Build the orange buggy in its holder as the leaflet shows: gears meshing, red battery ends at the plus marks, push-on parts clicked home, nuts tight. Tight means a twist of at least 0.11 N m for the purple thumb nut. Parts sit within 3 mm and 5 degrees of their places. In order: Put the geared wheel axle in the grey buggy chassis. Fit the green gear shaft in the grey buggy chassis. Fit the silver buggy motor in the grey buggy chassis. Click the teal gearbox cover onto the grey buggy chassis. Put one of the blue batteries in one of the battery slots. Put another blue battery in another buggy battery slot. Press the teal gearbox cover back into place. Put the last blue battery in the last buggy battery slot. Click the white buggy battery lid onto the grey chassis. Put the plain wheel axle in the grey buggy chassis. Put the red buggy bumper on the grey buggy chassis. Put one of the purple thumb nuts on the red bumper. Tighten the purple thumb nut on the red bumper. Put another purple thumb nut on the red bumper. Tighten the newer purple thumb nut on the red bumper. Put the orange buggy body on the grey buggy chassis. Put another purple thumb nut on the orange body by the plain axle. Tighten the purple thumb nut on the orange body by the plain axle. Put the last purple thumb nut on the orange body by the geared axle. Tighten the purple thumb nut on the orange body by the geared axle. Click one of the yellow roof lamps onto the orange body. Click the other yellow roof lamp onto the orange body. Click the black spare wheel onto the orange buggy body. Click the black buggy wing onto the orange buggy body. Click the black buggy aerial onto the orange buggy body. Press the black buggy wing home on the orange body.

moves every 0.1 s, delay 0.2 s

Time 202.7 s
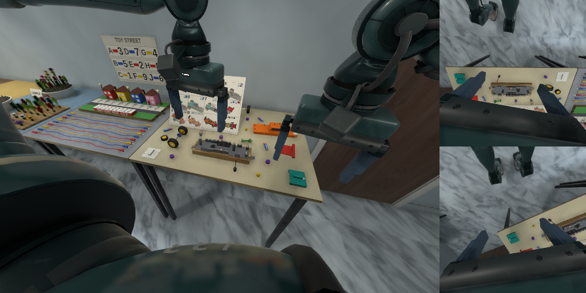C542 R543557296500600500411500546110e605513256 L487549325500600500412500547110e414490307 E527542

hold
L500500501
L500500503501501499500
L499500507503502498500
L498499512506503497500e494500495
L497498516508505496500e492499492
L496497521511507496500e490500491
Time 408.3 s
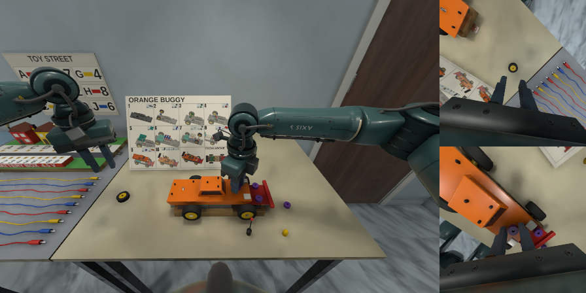C535 R513589322502600499538500593025e585531303 L419571324500600500410500456027e373533268 E500535

R500500500500439500500
R499500500500440500500
R500500500499440500500
R500500500499439500500e501501500
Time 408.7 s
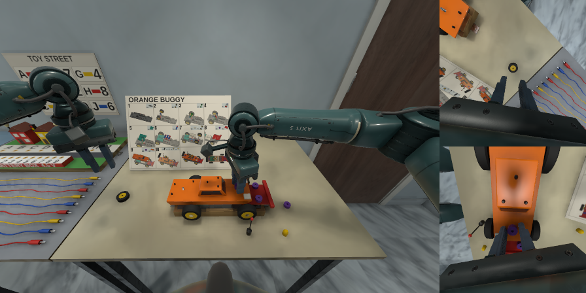C535 R513589322501600499451501587025e585533304 L419571324500600500410500456027e373533268 E500535

R500500500499439501500
R500500500499440500500
R500500501500440500500
R500500500500440500500
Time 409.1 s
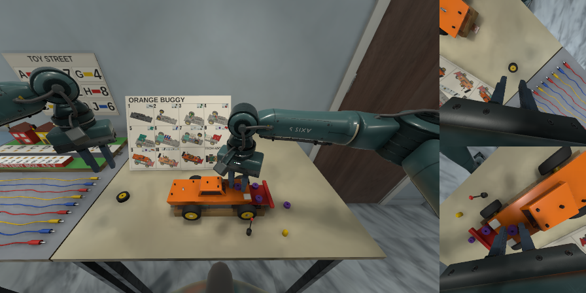C535 R513589322501600499400501505025e585535304 L419571324500600500410500456027e373533268 E500535

R500500499499444500500
R500500500499464500500
hold
R500500500500498500500
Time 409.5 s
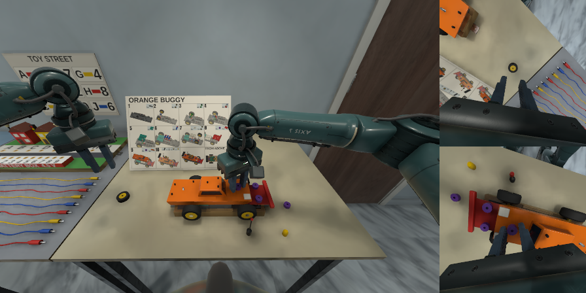C535 R513589322501600499423500436025e585537304 L419571324500600500410500456027e373533268 E500535

hold
R500500500500504500485
R500500500500525500500e501494499
R500500500501547500500
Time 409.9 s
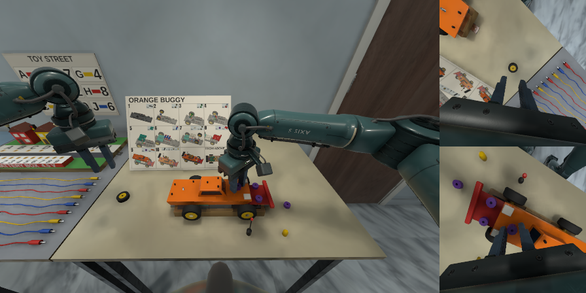C535 R513589322502600499423501436021e585537304 L419571324500600500410500456027e373533268 E500535

R500500500501558500500
R500500500501560500500
R499500500500561500500
R499500500501561499500
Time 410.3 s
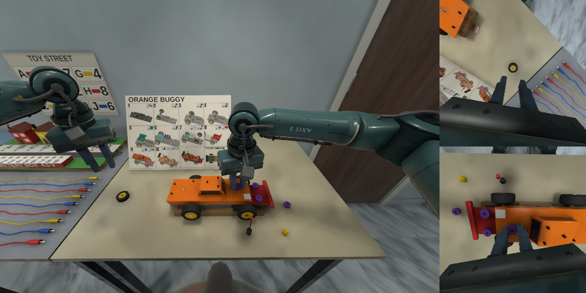C535 R514589322501600499400501508020e585534304 L419571324500600500410500456027e373533268 E500535

R499500500501561499500
R499500500501560500500
R498500500501560500500e499495500
R498500501501560500500
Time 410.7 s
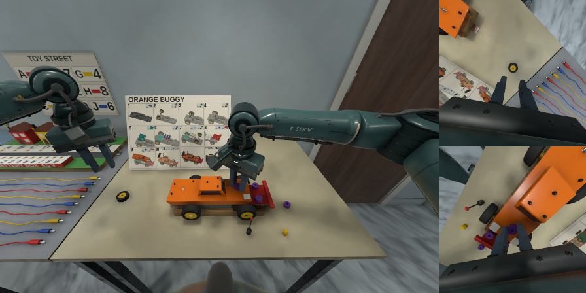C535 R514589322502600499444502583020e585533304 L419571324500600500410500456027e373533268 E500535

R498500501501561500500
R498500501501561500500e500493499
R498500501501560500500
R498500501502560500500
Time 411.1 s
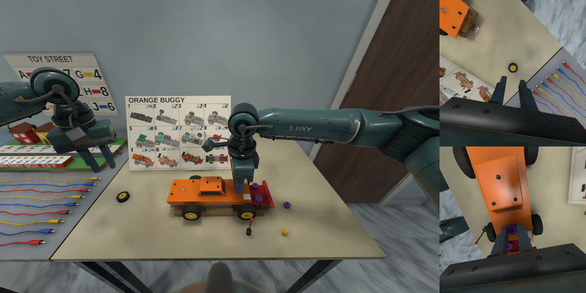C535 R514589322502600498530501595020e585531303 L419571324500600500410500456027e373533268 E500535

R498500501502560500500
R498500501502561500500
R498500501501561500500
R499500501501560499500e498491499
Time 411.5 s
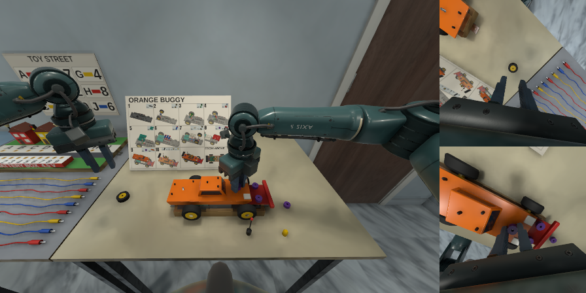C535 R514589321501600498588500547020e585529303 L419571324500600500410500456027e373533268 E500535

R499500501501560499500
R499500501501561499500
R499500501501561499500
R500500501501560499500
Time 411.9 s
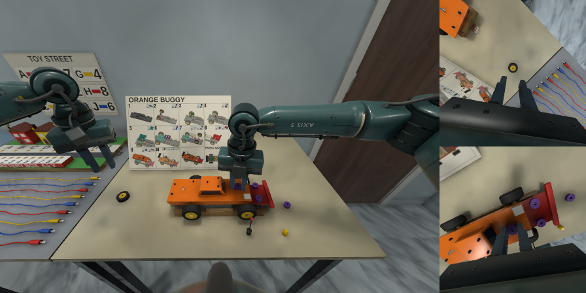C535 R513589321501600498587498450020e585526303 L419571324500600500410500456027e373533268 E500535

R500500501501560499500
R500500501501556499500e499490498
R500500501501536500500
R500500500500510500510
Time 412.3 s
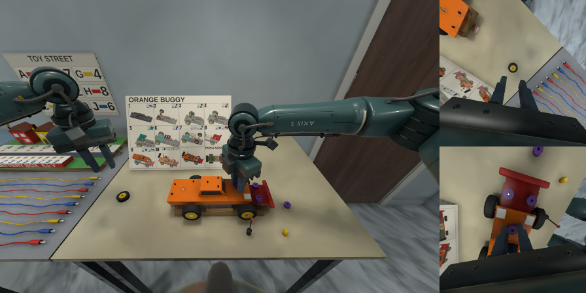C535 R513589322501600499518498402020e584523302 L419571324500600500410500456027e373533268 E500535

R500500500500478500506
R500500500500453500500
R500500500500441500500
R500500500499439500500
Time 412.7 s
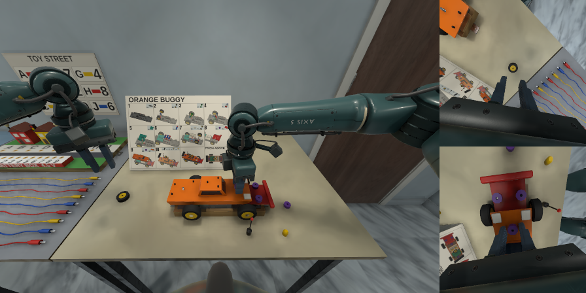C535 R513589322501600499540498408026e584524302 L419571324500600500410500456027e373533268 E500535

R500500500499440501500
R501500500499440501500e503505500
R500500500500439500500
R499500500500439500500
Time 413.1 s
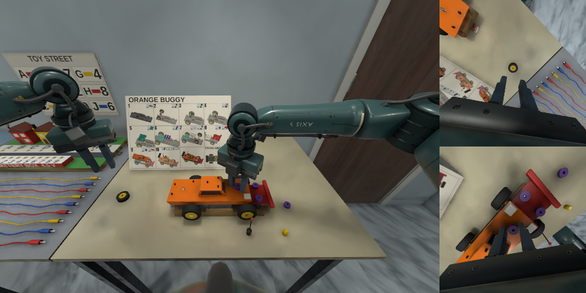C535 R513589322501600498596499474026e585527303 L419571324500600500410500456027e373533268 E500535

R500501500499440500500
R501500500499440501500
R500500500499440501500
R500500500500439500500e501501500
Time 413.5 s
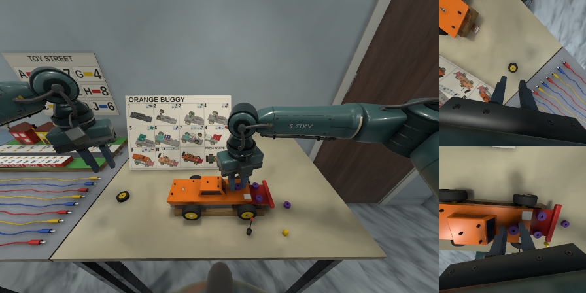C535 R513589322502600499587499550026e585530303 L419571324500600500410500456027e373533268 E500535

R500500500500439500500
R500500500499440500500
R500501500499440500500
R499500500499440501500
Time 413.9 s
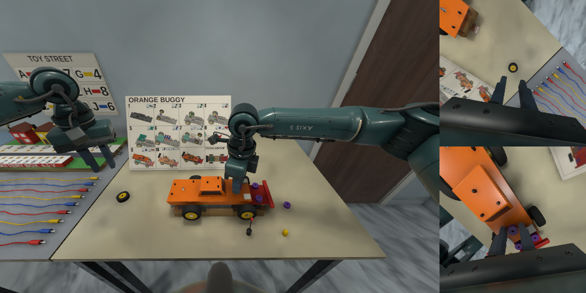C535 R514589322502600499505501600026e585532304 L419571324500600500410500456027e373533268 E500535

R500500500499439501500
R500500500499439500500
R500500500500439500500e500500500
R500500500500440501500
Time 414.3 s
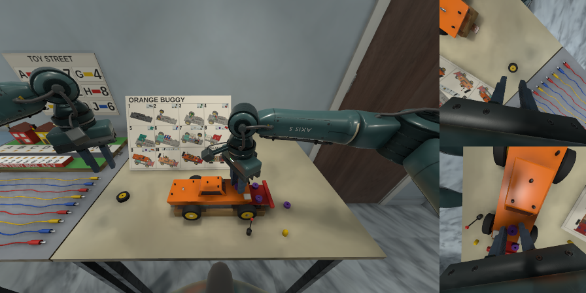C535 R513589322502600499425502566026e585534304 L419571324500600500410500456027e373533268 E500535

R500500500499440501500
R500500500499440500500
R500500500500439500500
R500500500500443500500
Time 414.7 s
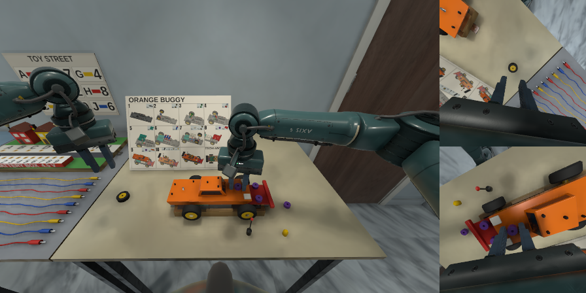C535 R513589322501600499401501483026e585535304 L419571324500600500410500456027e373533268 E500535

R500500500499464500500
hold
R500500500500498500500
hold
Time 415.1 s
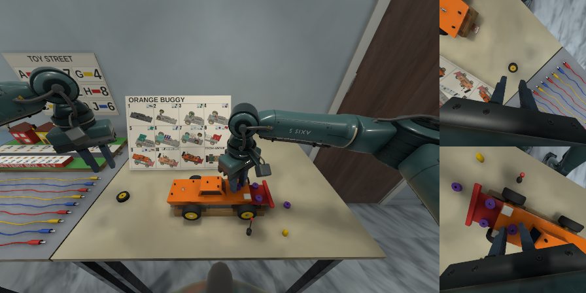C535 R513589322501600499424500435026e585537304 L419571324500600500410500456027e373533268 E500535

R500500500500504500485
R500500500500523500500
R500500500501544500500e501494499
R500500500501554499500
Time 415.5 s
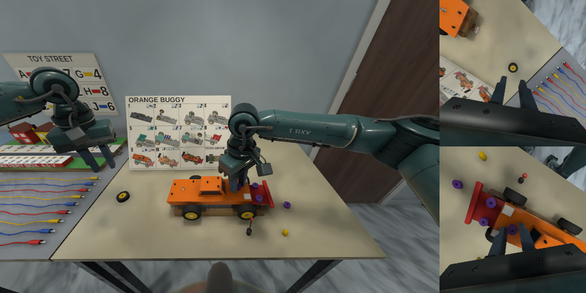C535 R513589322501600499416500445020e585537304 L419571324500600500410500456027e373533268 E500535

R499500500500556499500
R499500500500556500500
R499500500501556500500
R499500500501556499500
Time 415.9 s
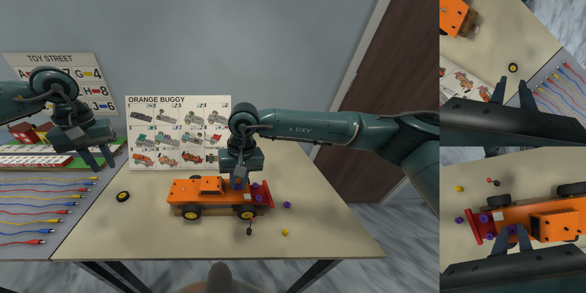C535 R513589322501600498403502523020e585534304 L419571324500600500410500456027e373533268 E500535

R499500500501556499500
R499500500501555500500e498494500
R498500500501555500500
R498500500501556500500
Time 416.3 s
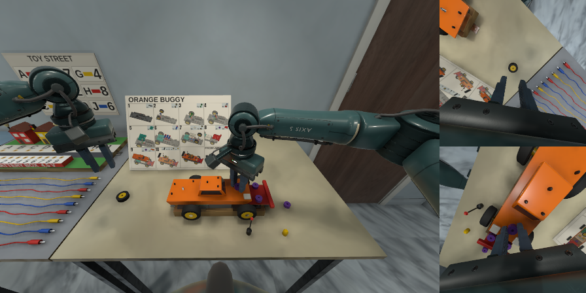C535 R514589322502600499442502582020e585533304 L419571324500600500410500456027e373533268 E500535

R498500500501556500500
R498500501501556500500
R498500501501556500500e500493499
R498500501501556500500
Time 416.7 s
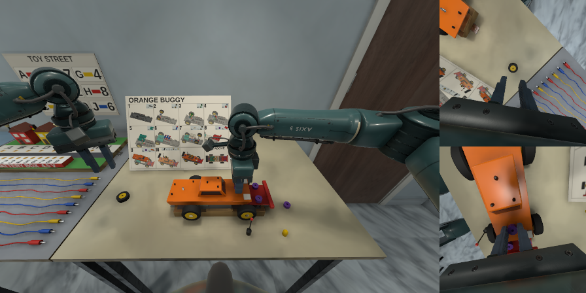C535 R514589321502600498521501598020e585532304 L419571324500600500410500456027e373533268 E500535

R498500501501555500500
R498500501502555500500
R499500501502556500500
R499500501501556500500
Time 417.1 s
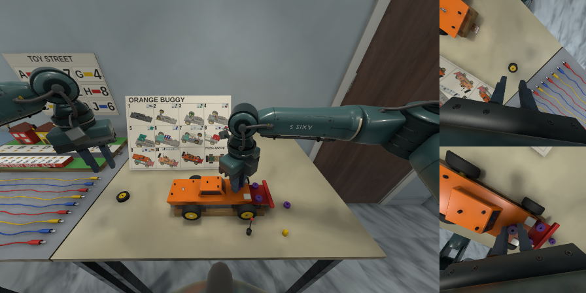C535 R514589321501600498586500551020e585529303 L419571324500600500410500456027e373533268 E500535

R499500501501556499500
R499500501501556499500e498491499
R499500501501556499500
R499500501501556500500
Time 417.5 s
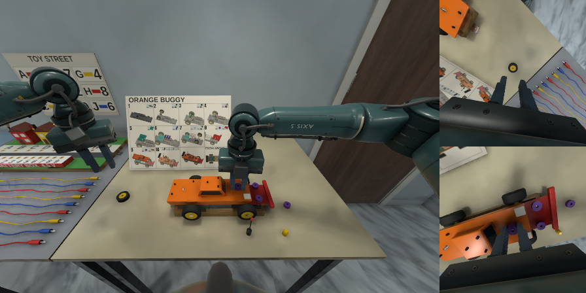C535 R513589321501600499596498472020e584527303 L419571324500600500410500456027e373533268 E500535

R499500501501556500500
R500500501501556499500
R500500501501552500500
R500500500500533500500
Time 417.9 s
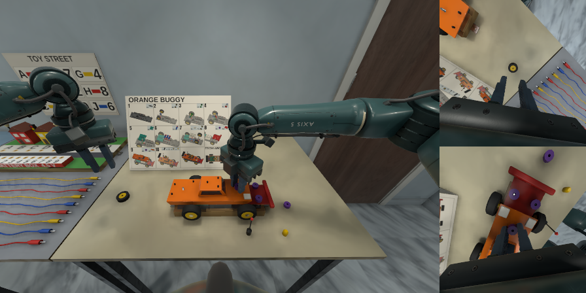C535 R513589322501600499534498406020e584524302 L419571324500600500410500456027e373533268 E500535

R500500500500508500510
R500500500500477500506e499499500
R500500500499453500500
R500500500499442500500
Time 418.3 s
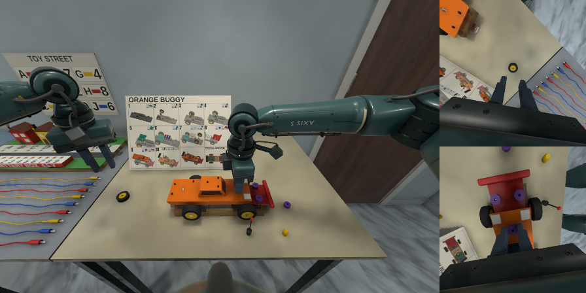C535 R513589322501600499520499402026e584524302 L419571324500600500410500456027e373533268 E500535

R500500500499440500500
R500500500500439501500
R500500500500439501500
R500500500499440500500
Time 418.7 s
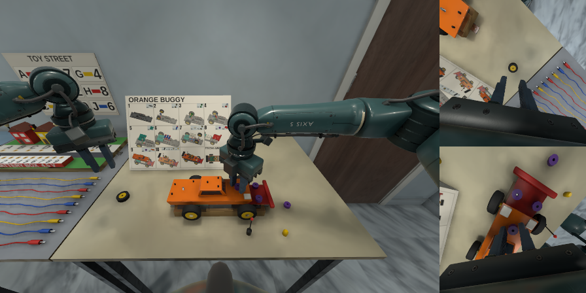C535 R513589322501600499588498453026e584527303 L419571324500600500410500456027e373533268 E500535

R500500500499440500500e499503501
R500500500499439500500
R500500500500439501500
R500501500500440501500
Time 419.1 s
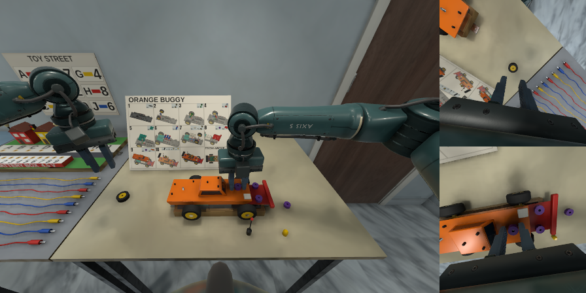C535 R513589322502600499596499528026e585529303 L419571324500600500410500456027e373533268 E500535

R500500500499440500500
R500500500499440500500
R500500500499440500500e501502500
R500500500499440501500
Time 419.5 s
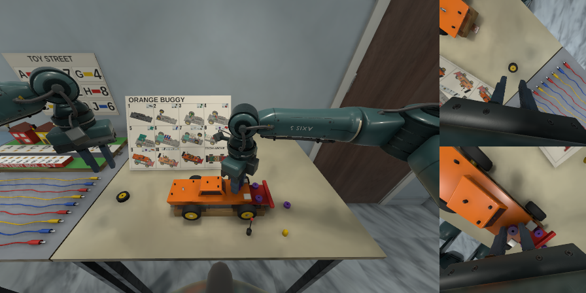C535 R513589322502600499538500593026e585532304 L419571324500600500410500456027e373533268 E500535

R499500500499440501500
R500500500500440500500
R500500500500440500500
R500500500499439500500
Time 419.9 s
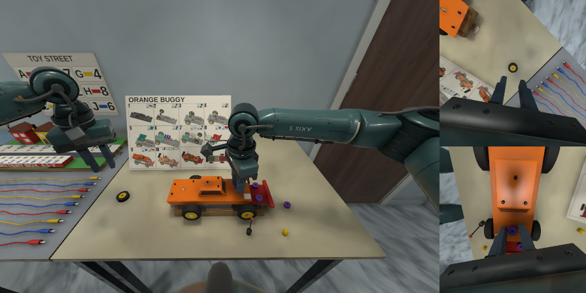C535 R513589322501600499452502588026e585534304 L419571324500600500410500456027e373533268 E500535

R500500500499439501500e500501500
R500500500499440501500
R500500500500440500500
R500500500500440500500
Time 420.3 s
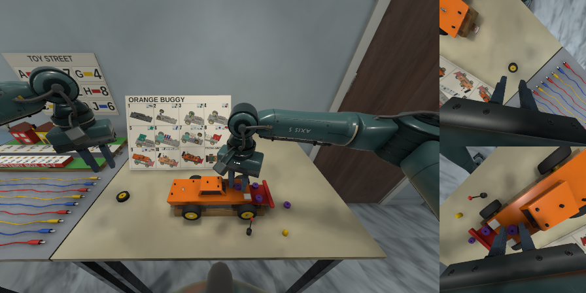C535 R513589322501600499400501507026e585535304 L419571324500600500410500456027e373533268 E500535

R500500500499440500500
R500500500499439500500
R500500500500443500500
R500501500500465500500
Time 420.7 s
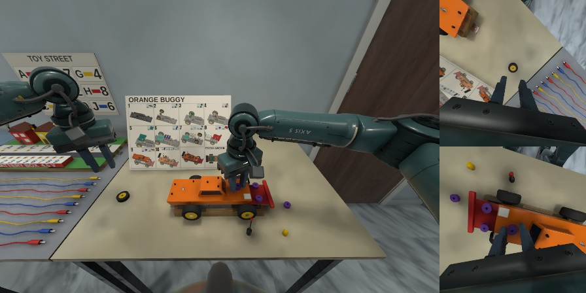C535 R513589322501600499432500426026e585537304 L419571324500600500410500456027e373533268 E500535

R500500500500487500500e499496500
R500500500
hold
hold
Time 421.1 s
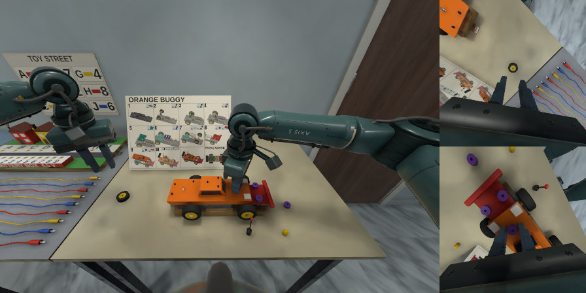C535 R513589322501600499459500409026e585536304 L419571324500600500410500456027e373533268 E500535

hold
R500500500500525500485
R500500500500549500500
R500500500500558500500
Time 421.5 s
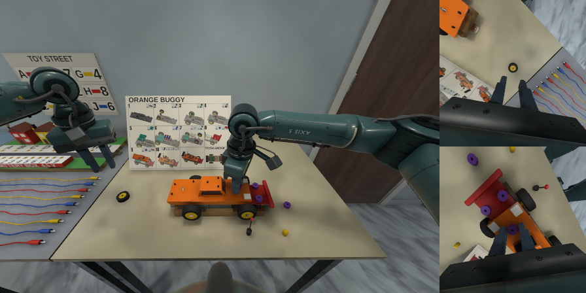C535 R513589322501600499438500422020e585536304 L419571324500600500410500456027e373533268 E500535

R500500500501559500500
R500500500501560499500
R500500500500559499500
R499500500500559500500e498494500
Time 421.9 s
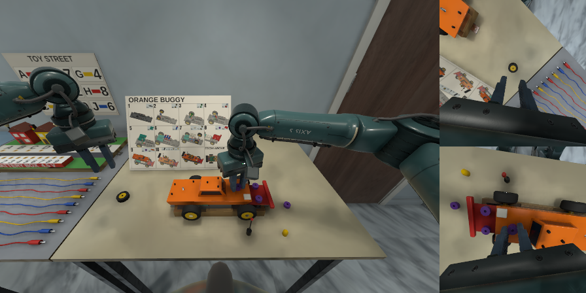C535 R514589322501600499400501497020e585536304 L419571324500600500410500456027e373533268 E500535

R499500500501559500500
R499500500501559499500
R499500500501559499500
R498500500501559500500
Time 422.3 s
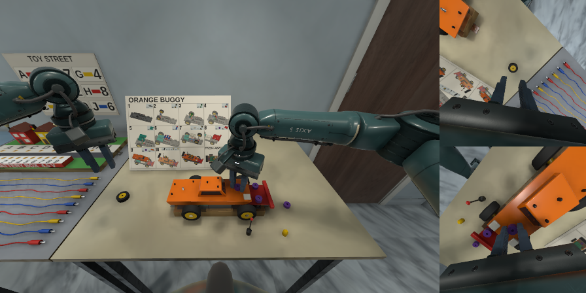C535 R514589322501600499426502567020e585534304 L419571324500600500410500456027e373533268 E500535

R498500500501560500500
R498500500501560500500e498494500
R498500501501559500500
R498500501501559500500
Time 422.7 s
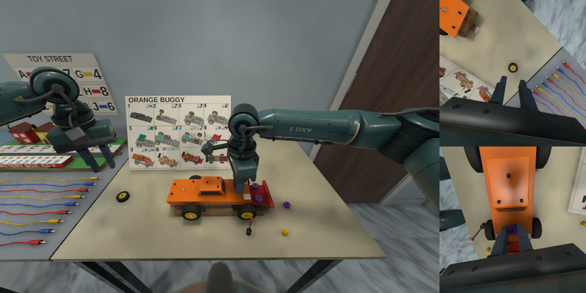C535 R514590321502600498515501599020e585533304 L419571325500600500410500456027e373533268 E500535

R498500501501556500500
R498500501501541500500
R498500501501526500500
R498500501501518500500
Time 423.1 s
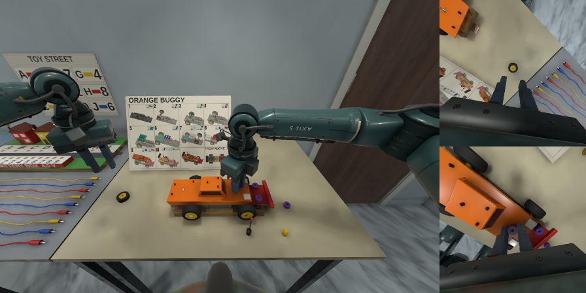C535 R514590321501600498572500569020e585531303 L419571324500600500410500456027e373533268 E500535

R498500501501516500500e500494499
R498500501501516500500
R498500501501516500500
R499500501501516500500
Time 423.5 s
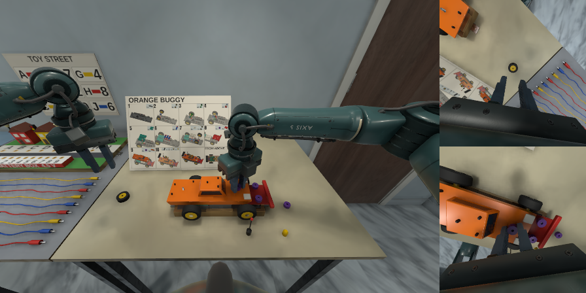C535 R514589321501600498588500548020e585529303 L419571324500600500410500456027e373533268 E500535

R499500501501516500500
R499500501501516500500
R499500501501516500500
R499500501501516500500
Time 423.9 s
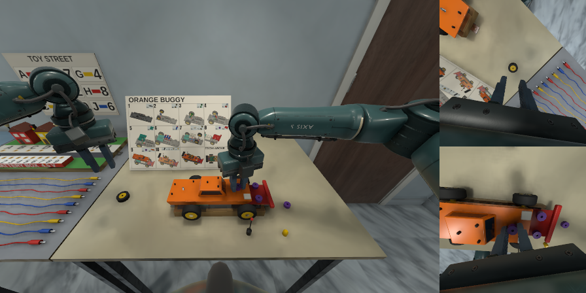C535 R514589321501600498597499523020e585529303 L419571324500600500410500456027e373533268 E500535

R499500501501516499500
R499500501501516499500
R499500501501515500500
R499500501501511500500
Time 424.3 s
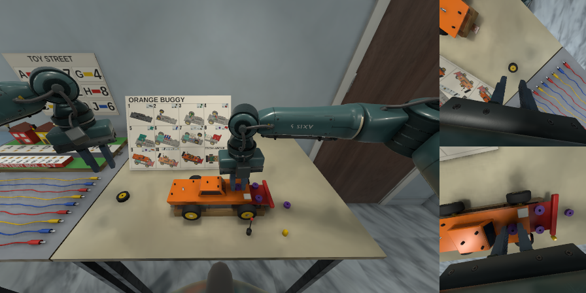C535 R514589321501600498600499502020e585528303 L419571324500600500410500456027e373533268 E500535

R499500501500508500500
R499500501500506500500
R499500501500506500500
R499500501501505500500
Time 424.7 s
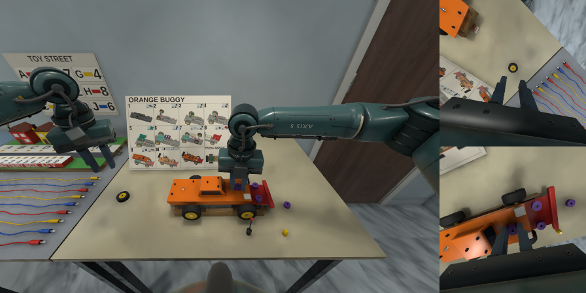C535 R514589322501600498599498488020e585528303 L419571324500600500410500456027e373533268 E500535

R499500500501505500500
R499500500500505500500
R499500500500505500500
R499500501500505500500
